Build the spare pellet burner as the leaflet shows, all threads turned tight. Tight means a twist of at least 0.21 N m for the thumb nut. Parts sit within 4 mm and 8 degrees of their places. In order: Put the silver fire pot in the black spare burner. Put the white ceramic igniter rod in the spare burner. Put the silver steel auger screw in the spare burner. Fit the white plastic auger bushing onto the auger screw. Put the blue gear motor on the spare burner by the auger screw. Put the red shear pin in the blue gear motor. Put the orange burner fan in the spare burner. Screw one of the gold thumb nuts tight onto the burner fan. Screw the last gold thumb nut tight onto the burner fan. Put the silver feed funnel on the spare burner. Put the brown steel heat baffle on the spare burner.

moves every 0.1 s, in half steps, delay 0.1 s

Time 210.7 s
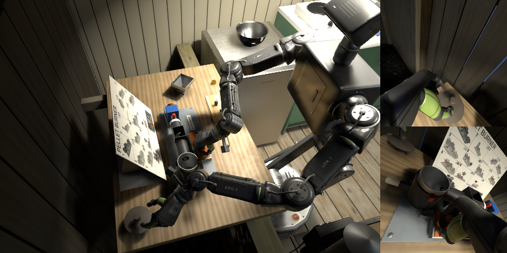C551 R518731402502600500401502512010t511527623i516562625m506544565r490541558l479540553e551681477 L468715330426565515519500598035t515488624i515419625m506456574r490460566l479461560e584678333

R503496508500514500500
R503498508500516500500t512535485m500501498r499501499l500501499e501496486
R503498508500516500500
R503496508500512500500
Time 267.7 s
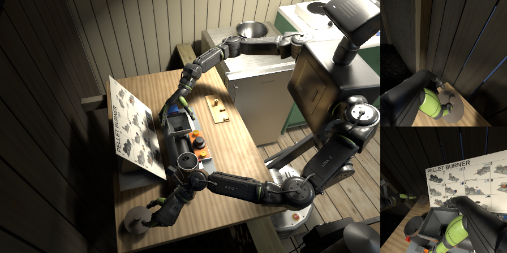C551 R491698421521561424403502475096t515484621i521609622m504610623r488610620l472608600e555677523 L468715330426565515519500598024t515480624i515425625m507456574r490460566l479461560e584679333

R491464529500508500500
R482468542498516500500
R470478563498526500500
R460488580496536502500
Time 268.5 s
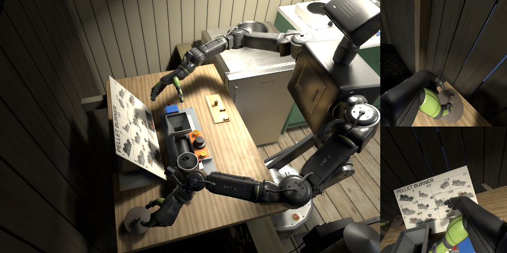C551 R478692451485558420402501520096t515484621i521609622m504610623r488610620l472608600e564675539 L465718330426565515519500598024t515480624i515425625m507456574r490460566l479461560e582680336

R526506599496544502500 L467544511
R539516594496542502500 L473538509
R543532579494538501500 L481526506
R540546560496532502500 L492514503
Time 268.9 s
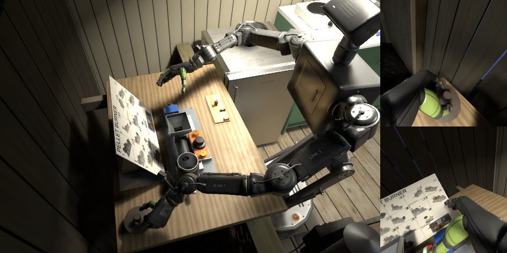C551 R484695471459555427413501549096t515484621i521610622m504610623r488610620l472608600e577678551 L458727332426565515519500598024t515480624i515425625m507456574r490460566l479461560e575682348

R530544539498524500500 L498506500
R520532522498514500500
R509518509498506500500
R506508501
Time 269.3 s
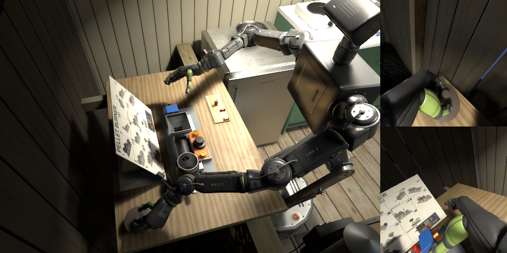C551 R488703478450553431420502560096t515484621i521610622m504610623r488610620l472608600e582681553 L458728332426565515519500598024t515480624i515425625m507456574r490460566l479461560e574683350

hold
hold
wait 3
R500498496 L504496498
hold
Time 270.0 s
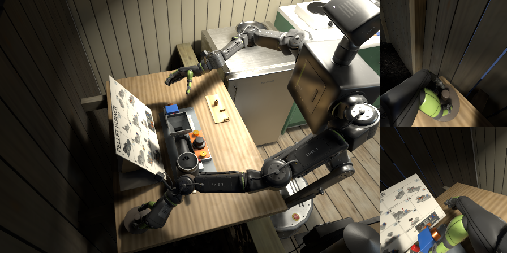C551 R488703478451553431420502559096t515484621i521610622m504610623r488610620l472608600e582681553 L458728332426565515519500598024t515480624i515425625m507456574r490460566l479461560e574683350

L504498498
hold
hold
Lt500496500i500504500
hold
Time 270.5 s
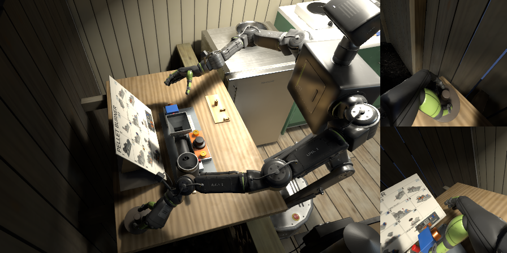C551 R488703477451553431420502559096t515484621i521610622m504610623r488610620l472608600e582682553 L458728332426565515519500598023t515480624i515426625m507456574r490460566l479461560e574683350

hold
Lt500497500i500504500
Lt500497500
Li500504500
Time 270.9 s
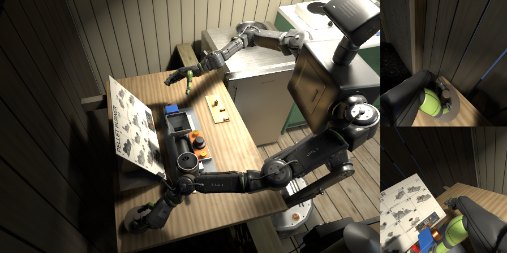C551 R488703477451553431420502559096t515484621i521610622m504610623r488610620l472608600e582682553 L458728332426565515519500598016t515475624i515431625m507456574r490460566l479461560e574683350

Lt500497500i500504500
Lt500497500
Li500504500
Lt500497500i500504500
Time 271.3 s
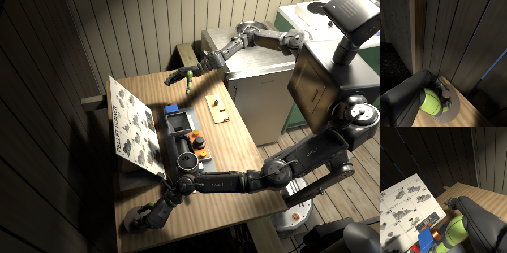C551 R488703477451553431420502559096t515484621i521610622m504610623r488610620l472608600e582682553 L458728332426565515519500598011t515472624i515435625m507456574r490460566l479461560e574683350

Lt500497500i500499500
Lt500497500
Lt500496499i501506498m500500499r500500499l500500499
Lt501489497i502515496m500500497r500500497l500500497
Lt502481494i503522493l501500497
Lt502481493m500500497r500500497
L506494501t502480493m500500497r500500497l501499497
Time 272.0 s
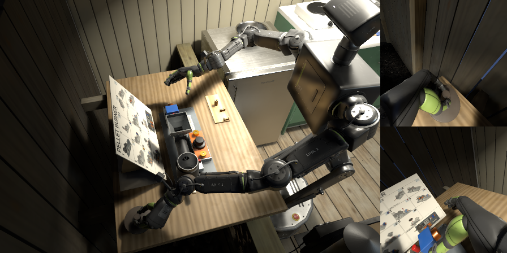C551 R487703477451553431420502559096t515484621i521610622m504610623r488610620l472608600e582682553 L458728332426565515519500598008t515470624i515437625m507456571r490460563l479461557e574683350

L506488501m500500497r500500497
L508474503m500500497r500500497
L513446511m500500497r500500497l500500498
L524422520e517474453
